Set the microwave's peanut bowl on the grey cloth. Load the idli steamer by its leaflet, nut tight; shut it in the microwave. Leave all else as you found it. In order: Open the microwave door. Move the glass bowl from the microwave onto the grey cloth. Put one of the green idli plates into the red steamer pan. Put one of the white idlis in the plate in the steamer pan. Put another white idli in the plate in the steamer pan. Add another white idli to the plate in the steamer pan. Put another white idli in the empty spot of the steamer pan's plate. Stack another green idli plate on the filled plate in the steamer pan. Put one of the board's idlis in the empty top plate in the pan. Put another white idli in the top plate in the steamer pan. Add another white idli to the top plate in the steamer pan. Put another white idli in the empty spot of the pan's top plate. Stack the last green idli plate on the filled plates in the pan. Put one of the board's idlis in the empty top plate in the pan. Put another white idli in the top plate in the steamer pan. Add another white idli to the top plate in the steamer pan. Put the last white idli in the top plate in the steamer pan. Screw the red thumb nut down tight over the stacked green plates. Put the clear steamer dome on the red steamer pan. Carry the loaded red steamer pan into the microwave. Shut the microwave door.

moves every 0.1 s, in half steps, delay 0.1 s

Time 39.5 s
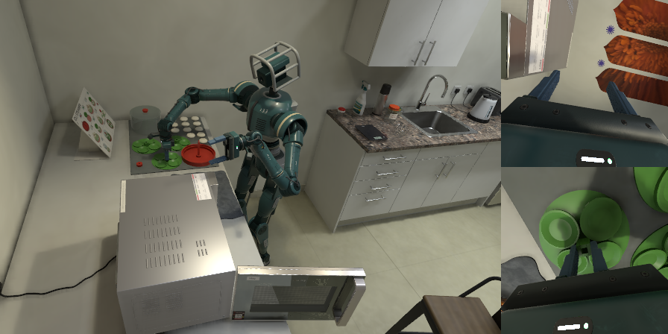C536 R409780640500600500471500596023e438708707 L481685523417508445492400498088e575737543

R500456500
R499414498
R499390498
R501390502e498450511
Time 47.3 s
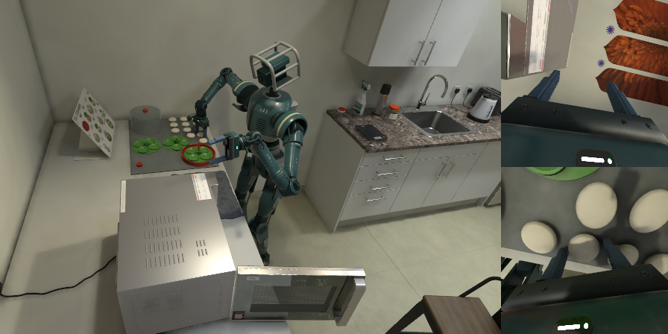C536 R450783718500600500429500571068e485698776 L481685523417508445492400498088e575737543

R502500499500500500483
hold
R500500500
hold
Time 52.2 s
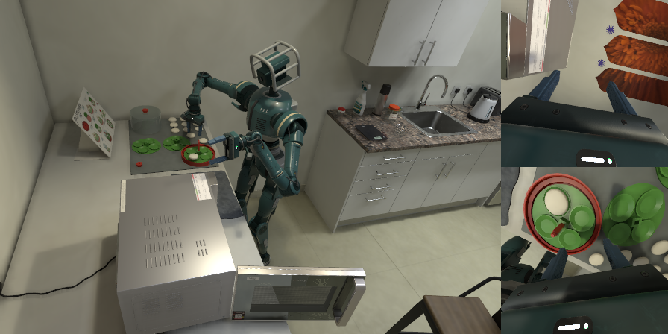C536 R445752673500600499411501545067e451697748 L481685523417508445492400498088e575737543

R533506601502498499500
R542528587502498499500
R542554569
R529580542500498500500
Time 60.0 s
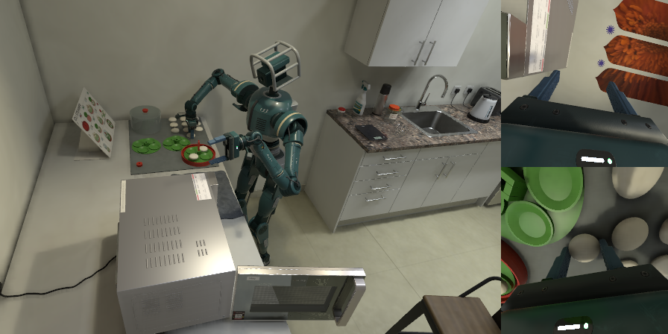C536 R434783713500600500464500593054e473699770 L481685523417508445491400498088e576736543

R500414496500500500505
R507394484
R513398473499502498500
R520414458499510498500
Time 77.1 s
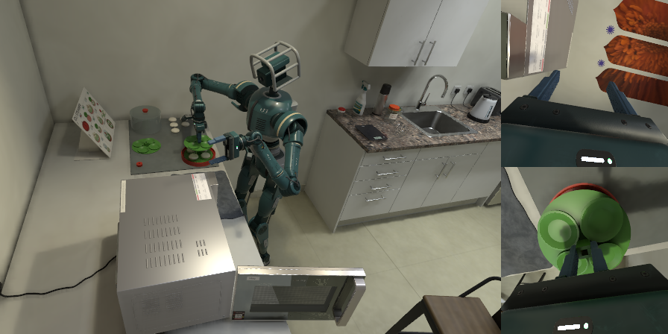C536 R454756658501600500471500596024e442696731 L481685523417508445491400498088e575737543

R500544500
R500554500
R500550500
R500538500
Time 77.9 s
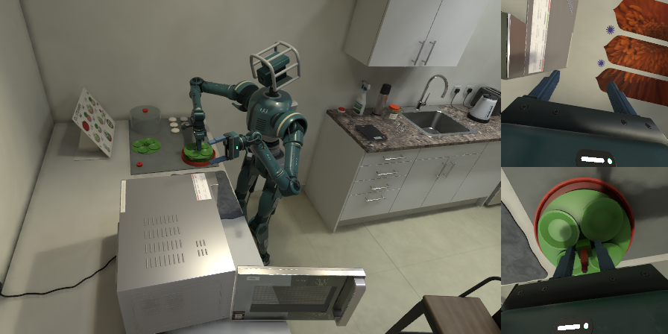C536 R453770657501600500470500595040e441701730 L481685523417508445492400498088e575737543

R500492500e499490498
R500454500e500472504
R498414501
R490402513500498500500
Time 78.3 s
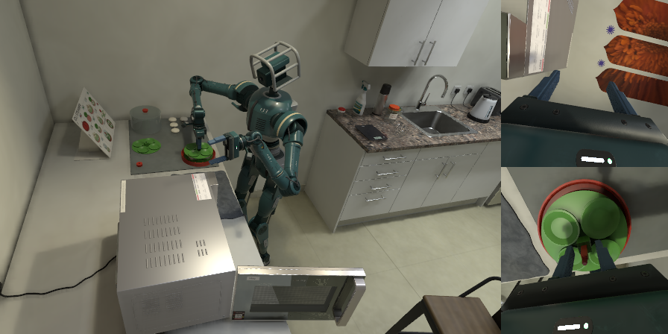C536 R453763657501600500470500595040e441699730 L480685523417508445491400498088e575737543

R479414530500494500528
R459448555500488500500
R444480578500484500500
R435498587500482500500
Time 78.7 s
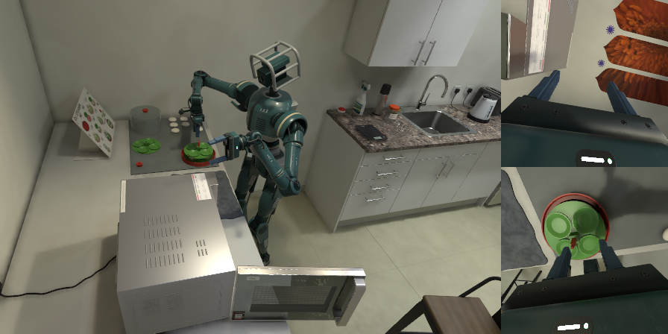C536 R447748666500600500464500593057e445693739 L481685523417508445492400498088e575736543

R434502590500482500500
R434502588500480500500
R435500587500480500500
R436500589503482501500
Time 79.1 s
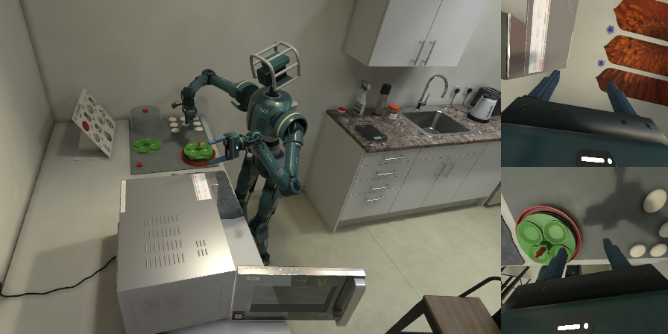C536 R434748685501600499452501587068e456696755 L481685523417508445492400498088e575736543

R436500589503482501500
R435500587501480502500
R435502587500480500500
R437512587500480500500
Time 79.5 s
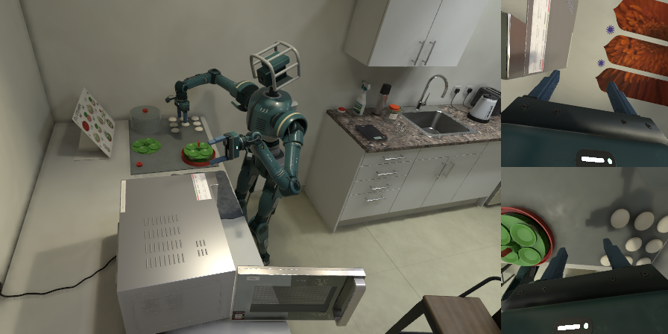C536 R419748707501600500439501579068e466697765 L481685523417508445492400498088e575736543

R438524584501478502500
R447548572501482502500
R459572559501488502500
R474592538
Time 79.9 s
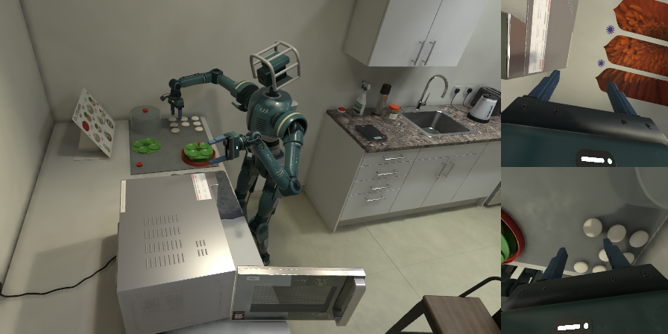C536 R409756721501600500430501571068e468698766 L481685523417508445492400498088e575736543

R486596518
R496562506
R500522500
hold
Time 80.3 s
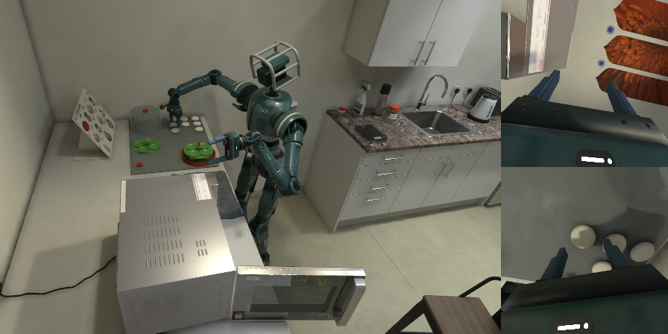C536 R406771725500600500429500570068e467699765 L480685523417508445491400498088e575736543

hold
hold
R499530498500498500500
R500556494
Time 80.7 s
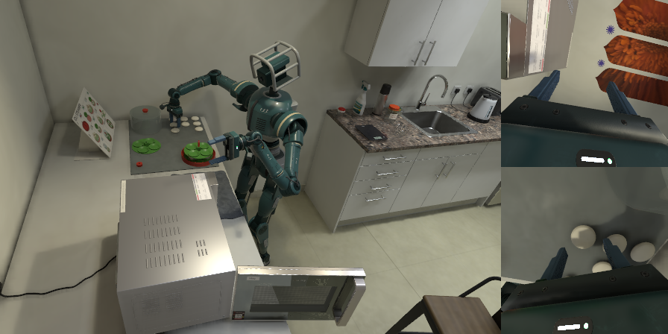C536 R406772725500600500429500570068e467699765 L481685523417508445492400498088e575736543

R500560496
R499544498
R500522500
R500506500
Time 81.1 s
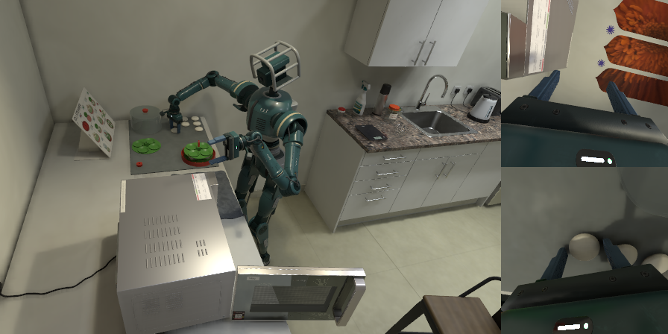C536 R406783724500600500428500570068e464700763 L481685523417508445491400498088e575736543

hold
R502500499500500500483
hold
hold
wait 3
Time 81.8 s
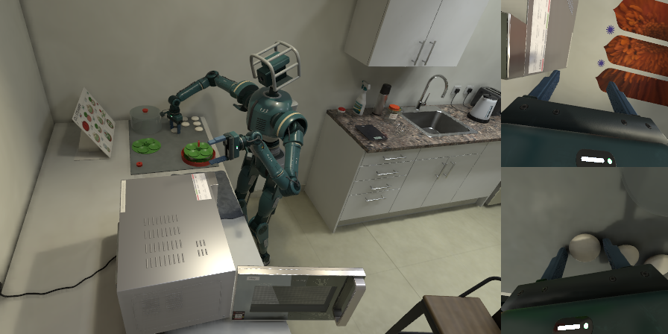C536 R406783724500600500428500570062e464700763 L481685523417508445492400498088e575736543

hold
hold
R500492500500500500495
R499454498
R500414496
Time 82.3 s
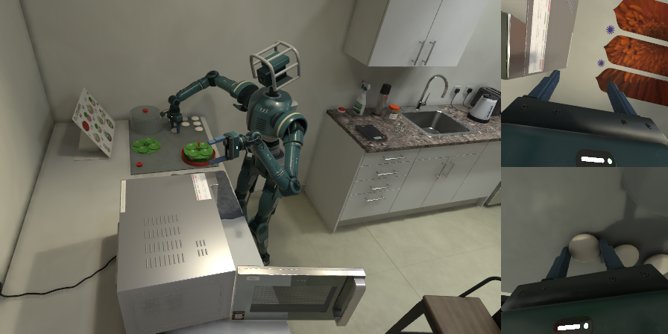C536 R406781724500600500428500570054e465700764 L480685523417508445491400498088e575736543

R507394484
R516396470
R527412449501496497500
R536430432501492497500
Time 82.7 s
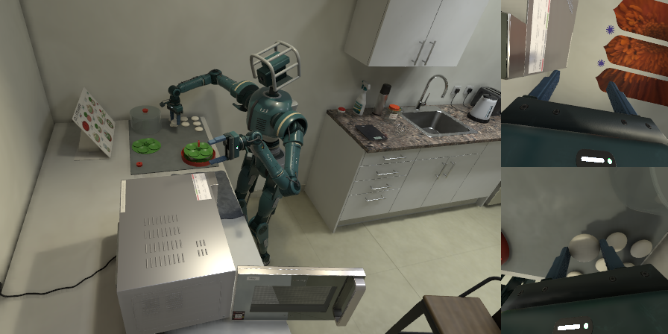C536 R408762721499600500428500570056e467698766 L481685523417508445492400498088e575736543

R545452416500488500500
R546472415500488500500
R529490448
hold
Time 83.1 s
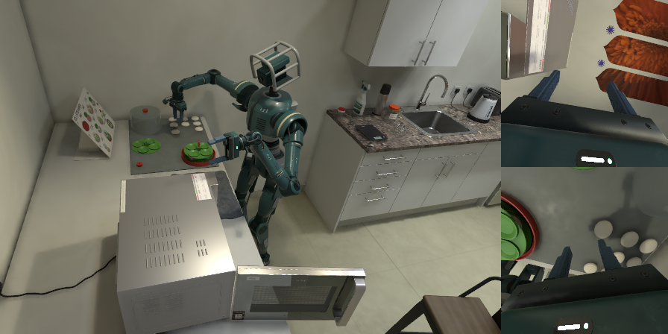C536 R416751705500600501424499564050e463698763 L481685523417508445492400498088e575736543

hold
R479506534500490500518
R459516565500482500500
R455540571497482499500
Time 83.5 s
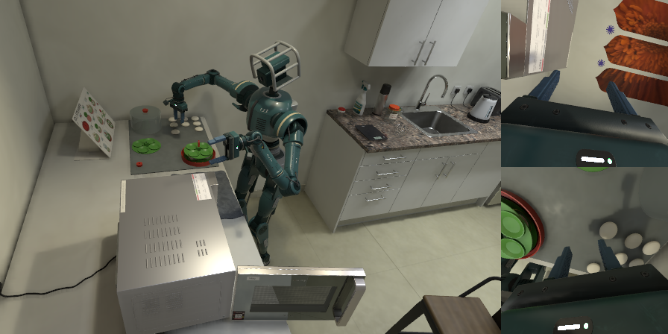C536 R416751705500600501421499562054e463698763 L481685523417508445492400498088e575736543

R463564559497486499500
R476582537500492500500
R488586520
R496558506
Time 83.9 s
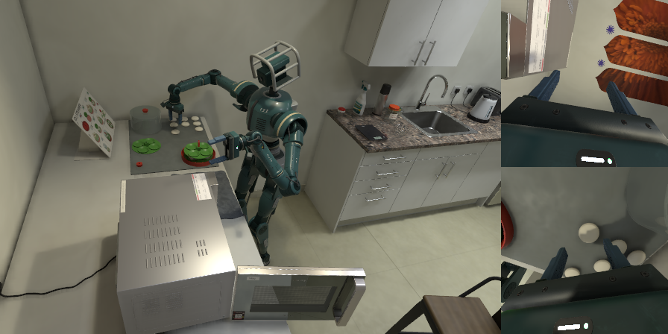C536 R408766718501600500415501553068e465699764 L481685523417508445491400498088e575736543

hold
hold
R502498499
hold
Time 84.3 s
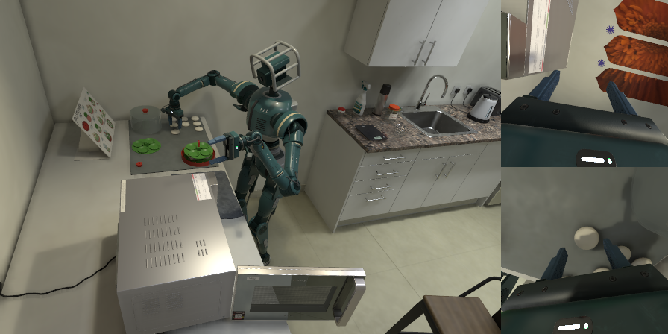C536 R408771718500600500415500553068e464699764 L481685523417508445492400498088e575736543

hold
R497530503
R497558508
R497562508
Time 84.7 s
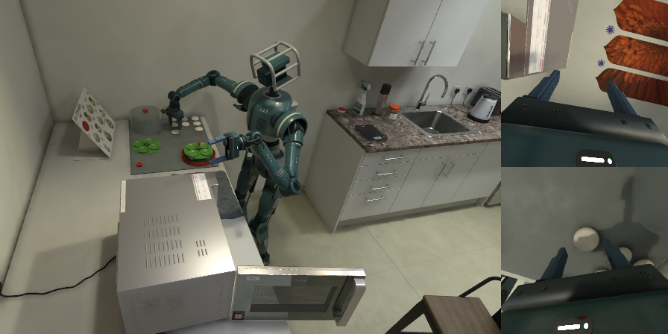C536 R408777719501600500415501553068e464700763 L481685523417508445492400498088e575736543

R497544503
R500522500
hold
R500500500
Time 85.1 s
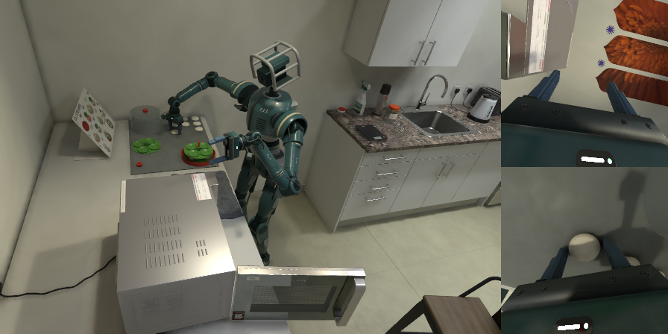C536 R407783719501600500415500553068e462701762 L481685523417508445492400498088e575736543

R500500500501500502483
hold
hold
hold
R500492500
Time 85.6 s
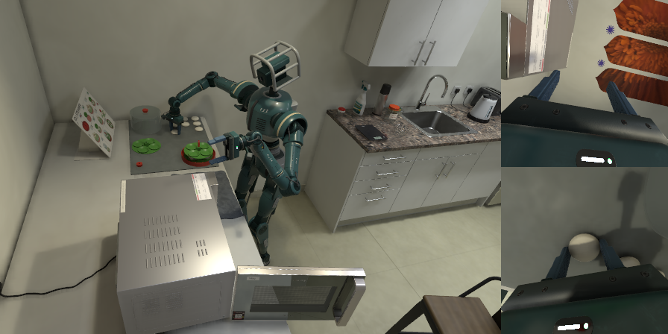C536 R407783719500600500415500553055e463701762 L481685523417508445492400498088e575736543

R500456500
R500416496500500500495
R508398486
R515400473
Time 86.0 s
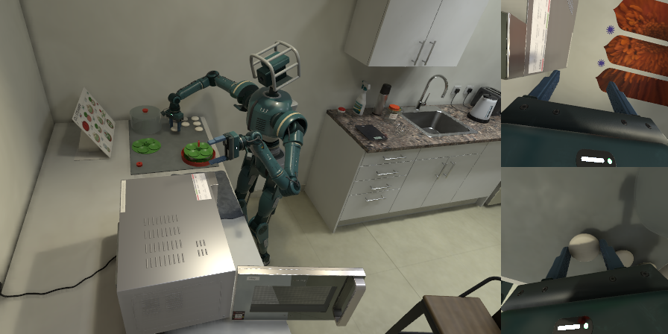C536 R407774719499600500415499553055e464700764 L480685524417508445491400498088e575736543

R525414454499498498500
R534428438
R543450423499496498500
R550468414
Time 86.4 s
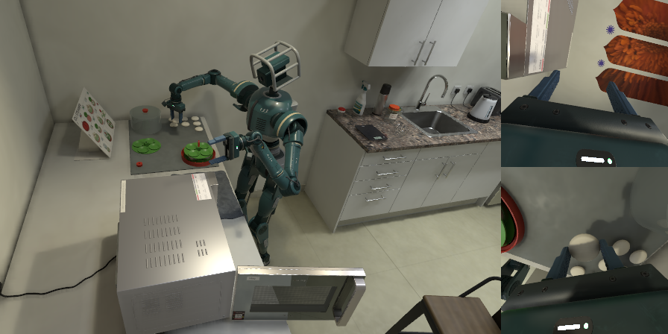C536 R412755710500600500415500553055e464698764 L481685523417508445492400498088e575736543

R552486409500496500500e467500470
R552496409e462498463
R552500409e459500456
R552500409499498498500e458506448
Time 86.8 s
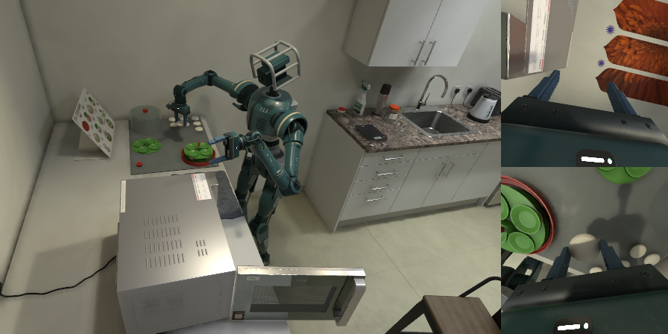C536 R424751689500600500414499550055e455699755 L481685524417508445492400498088e576736543

R554500408499496498500e455502440
R554500408
R552498409498496501500
R554500408
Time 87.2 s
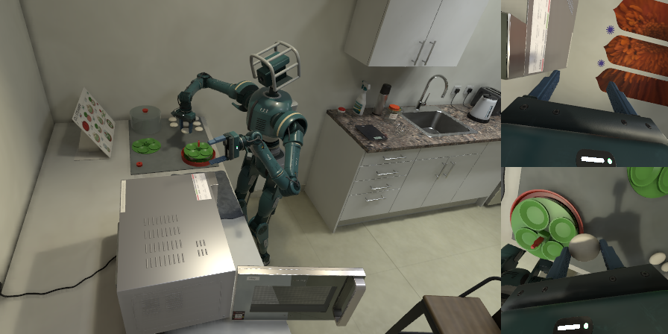C536 R435751669500600500413500549055e446699741 L481685523417508445491400498088e575736543

R552506409500498500500
R550516414500498500500
R537546434
R523570461
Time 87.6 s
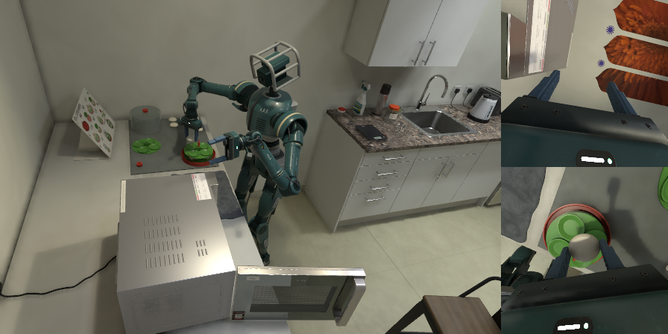C536 R445752652500600500412500547055e440701726 L481685523417508445491400498088e575736543

R511554483499498498500
hold
hold
hold
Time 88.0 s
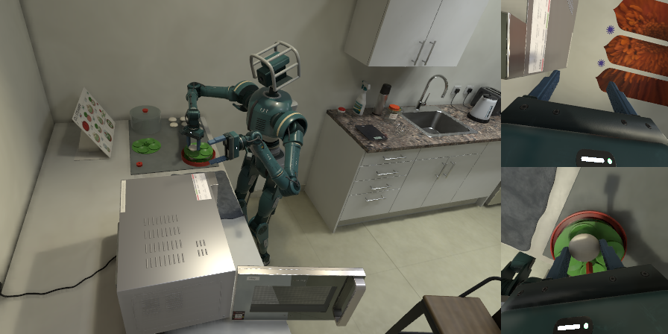C536 R447762646500600500411500546055e439706721 L480685524417508445491400498088e575736543

R502522499e500502500
R504544499498500501500
R504542499
R500526500500500500510
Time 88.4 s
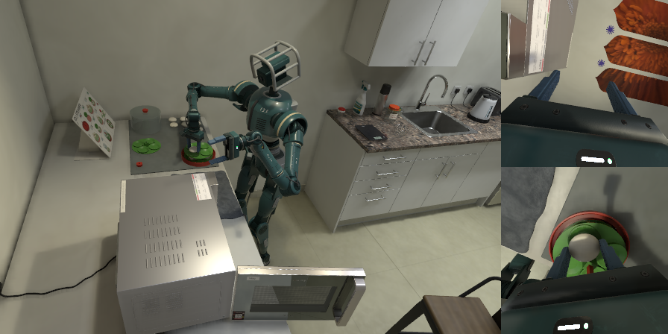C536 R448768646500600500411500546055e439707720 L481685523417508445491400498088e576736543

R500512500
hold
R500500500
R500492500
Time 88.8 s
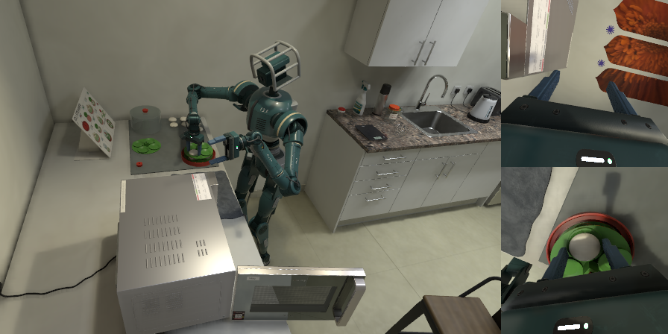C536 R448770646500600500411500546065e439708720 L481685523417508445491400498088e576736543

R499452503
R495414510500500500503
R487412539
R478434571
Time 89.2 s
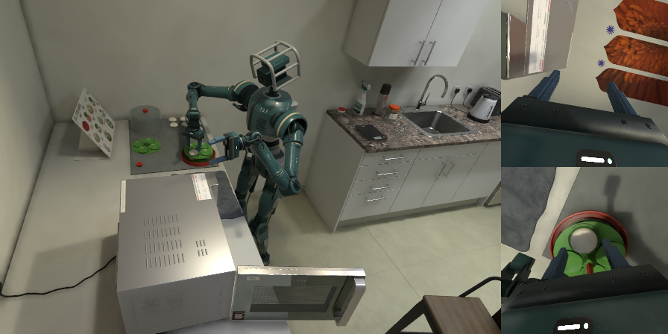C536 R447758648500600500411500546068e440703724 L481685523417508445492400498088e576736543

R472464594500500500500
R471488606
R468500611
R468502609
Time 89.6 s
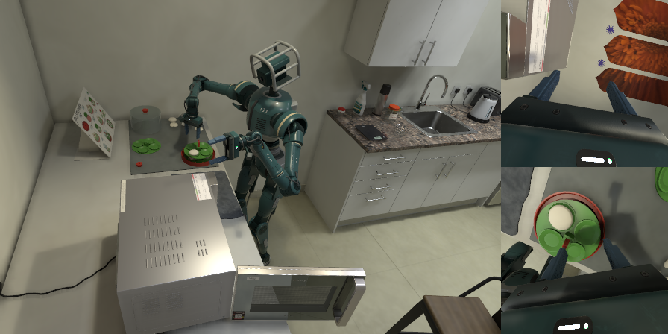C536 R443752665500600499411500546068e446700740 L481685524417508445492400498088e576736543

R468500609500498500500
R468500609
R468500609
R468500609
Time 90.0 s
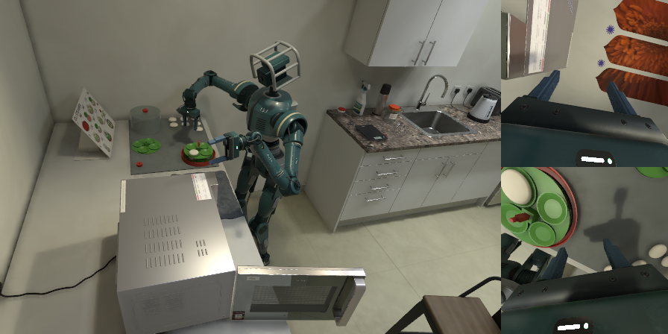C536 R435752692500600499411500545068e465698764 L481685523417508445492400498088e576736543

R468500609
R468502609e565496545
R466502610e559500537
R466500610e555500530
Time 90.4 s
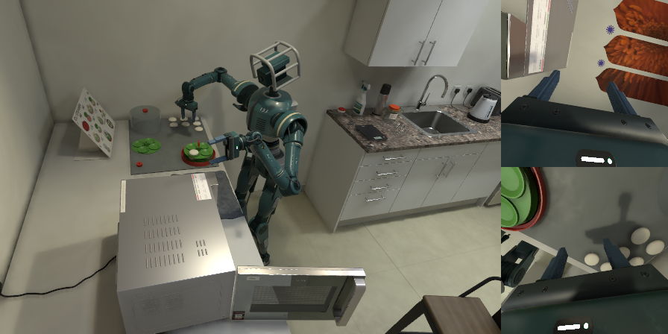C536 R429752715500600499411501546068e479696773 L481685523417508445492400498088e575737543

R468502611503498501500e545496521
R469508609e536496516
R470530600e526498511
R474556587
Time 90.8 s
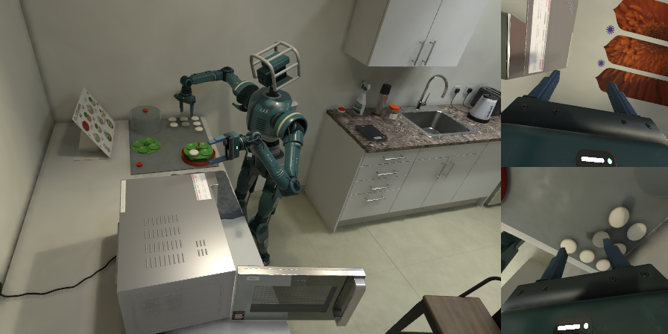C536 R423753739500600499411500545068e487696777 L481685523417508445492400498088e575736543

R483582560
R491594531
R497564510
R499524503
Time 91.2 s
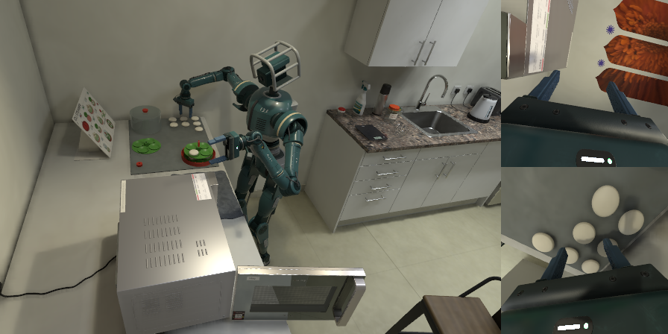C536 R420768750500600500411500545068e487695777 L481685524417508445492400498088e576736543

hold
hold
hold
R500528494
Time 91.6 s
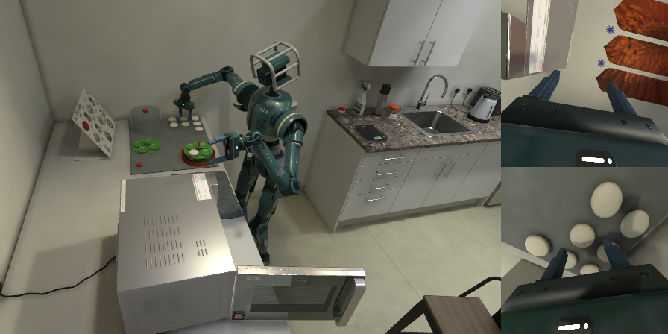C536 R419771750500600500411500545068e486695777 L481685523417508445492400498088e576736543

R500556489
R501560491
R500544496
R499522498
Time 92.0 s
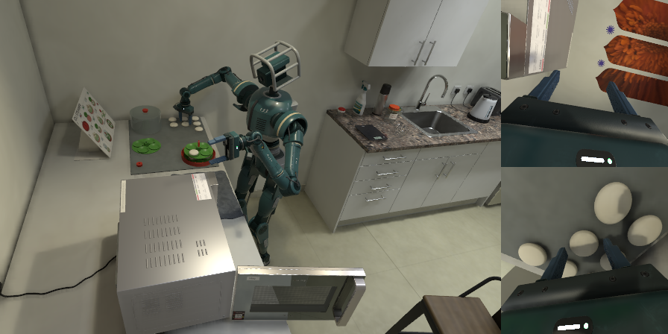C536 R419780748500600500411500545068e483696775 L480685523417508445491400498088e576736543

hold
hold
R500500500500498500483
hold
